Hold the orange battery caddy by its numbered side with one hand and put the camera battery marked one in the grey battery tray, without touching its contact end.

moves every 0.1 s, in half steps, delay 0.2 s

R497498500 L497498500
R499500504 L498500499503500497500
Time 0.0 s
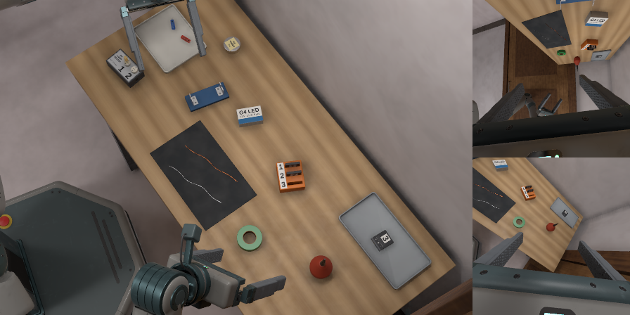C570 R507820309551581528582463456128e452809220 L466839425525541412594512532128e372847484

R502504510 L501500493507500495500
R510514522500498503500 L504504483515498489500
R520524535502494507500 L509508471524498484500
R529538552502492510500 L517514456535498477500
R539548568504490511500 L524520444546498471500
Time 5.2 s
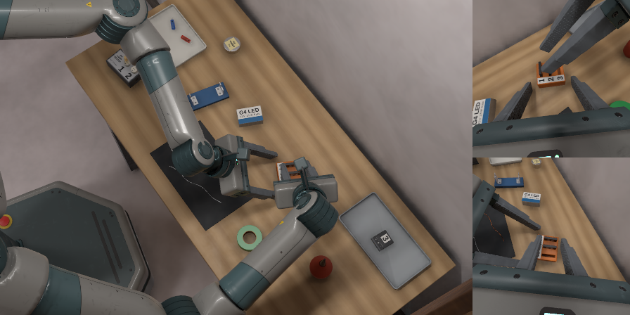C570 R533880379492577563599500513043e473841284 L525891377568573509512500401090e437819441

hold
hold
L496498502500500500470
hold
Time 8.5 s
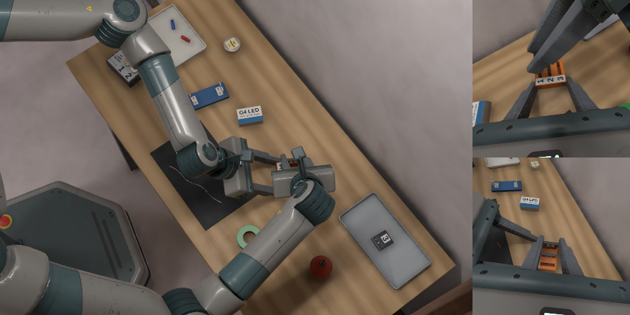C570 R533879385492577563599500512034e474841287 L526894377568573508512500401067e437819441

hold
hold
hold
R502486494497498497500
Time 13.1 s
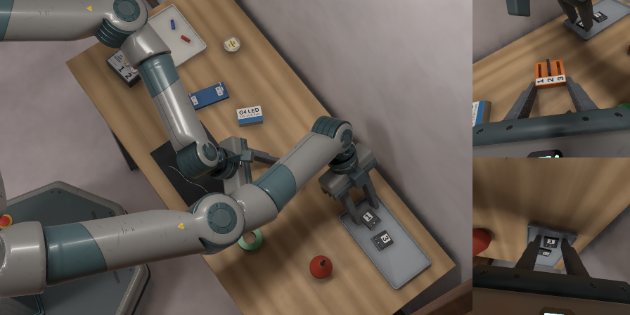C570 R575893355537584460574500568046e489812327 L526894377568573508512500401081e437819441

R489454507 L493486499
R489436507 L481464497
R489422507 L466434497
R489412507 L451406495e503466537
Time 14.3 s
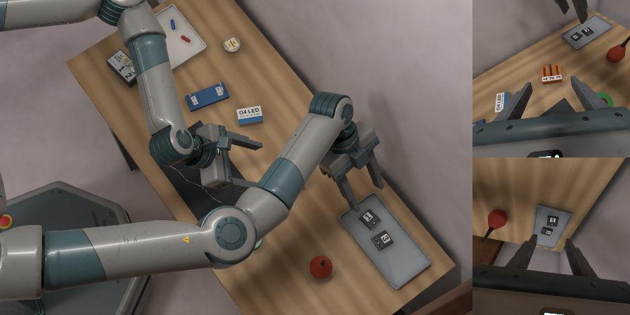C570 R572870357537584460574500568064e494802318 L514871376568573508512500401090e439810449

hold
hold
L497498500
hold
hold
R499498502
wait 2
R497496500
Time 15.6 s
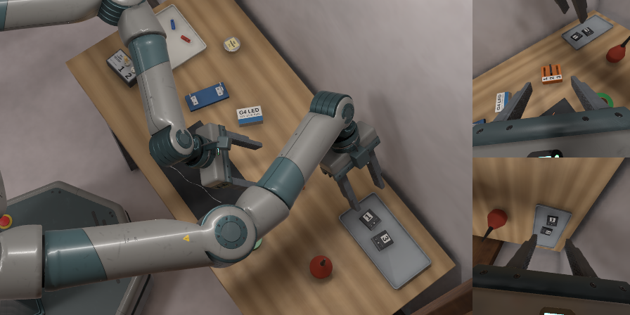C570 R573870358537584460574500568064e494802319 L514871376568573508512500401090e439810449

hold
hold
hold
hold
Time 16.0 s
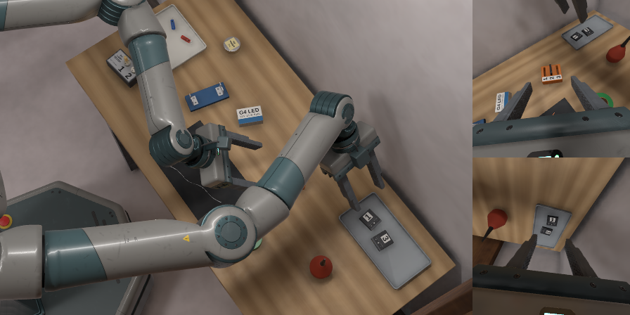C570 R573870358537584460574500568064e494802319 L514871376568573508512500401090e439810449

done
